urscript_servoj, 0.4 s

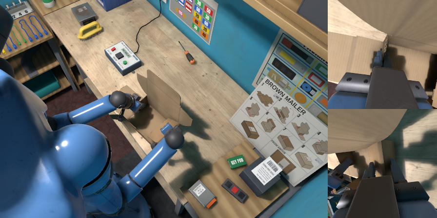R joints 4 -7 111 27 -83 5, 466 -145 75, 37 42 -83, -4 -89 -46, 43. L joints -25 -4 103 -13 -70 24, 497 72 41, 53 -2 -85, -3 -100 0, 6. Torso joints 818. Base. Camera 55 -467 1188, 38 33 -87, 66 -75 0
servoj([0.0769, -0.1267, 1.9436, 0.4638, -1.4528, 0.0849]) # right
rq_move(137) # right
servoj([-0.4345, -0.0665, 1.7897, -0.2195, -1.2137, 0.4236]) # left
rq_move(238) # left
set_torso([0.818])
set_base([0.000, 0.000, 0.0000])

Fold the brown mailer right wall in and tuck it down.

servoj([-0.1476, -0.1029, 1.8867, 0.0508, -1.4205, 0.2194]) # right
rq_move(148) # right
servoj([-0.4380, -0.0610, 1.7599, -0.2196, -1.2040, 0.4209]) # left
rq_move(255) # left
set_torso([0.817])
